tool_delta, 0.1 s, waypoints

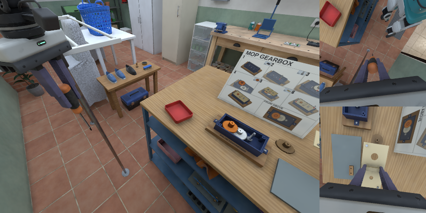R 634 382 174, 0 100 0, 72 0 69, 49. L -258 231 267, 0 100 0, -21 0 -98, 29. Camera 1370, 0 70 71, 100 0 0

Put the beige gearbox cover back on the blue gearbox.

R572488498500500501490 L500499500500500499471
